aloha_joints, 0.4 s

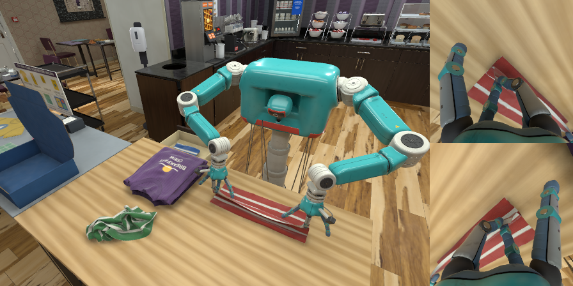R joints 70 34 -81 87 -112 71 68, 500 -123 871, 16 2 -99, -99 -2 -16, 0, tips 0 -4 124, 85 0 118, 0 4 127, -76 0 122. L joints 58 52 -71 96 -114 72 59, 492 253 869, 16 -1 -99, 99 2 16, 0, tips 0 1 122, 75 0 122, 0 -6 128, -83 0 119. Torso joints 509. Base. Camera 1112 249 1590, -71 -44 -55, -51 86 -2
[1.019, 0.908, -1.241, 1.671, -1.988, 1.258, 1.023, 0.00, 0.000, 0.001, 0.122, 0.075, 0.000, 0.122, 0.000, -0.006, 0.128, -0.083, 0.000, 0.119, 1.220, 0.602, -1.407, 1.511, -1.949, 1.246, 1.189, 0.00, 0.000, -0.004, 0.124, 0.085, 0.000, 0.118, 0.000, 0.004, 0.127, -0.076, 0.000, 0.122, 0.509, 0.000, 0.000, 0.000]

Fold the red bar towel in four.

[0.949, 0.949, -1.262, 1.812, -2.129, 1.221, 1.151, 0.00, 0.000, -0.022, 0.104, 0.075, 0.000, 0.122, 0.000, 0.038, 0.092, -0.085, 0.000, 0.117, 1.174, 0.633, -1.445, 1.657, -2.092, 1.231, 1.345, 0.00, 0.000, 0.023, 0.104, 0.085, 0.000, 0.118, 0.000, -0.039, 0.091, -0.075, 0.000, 0.122, 0.509, 0.000, 0.000, -0.001]
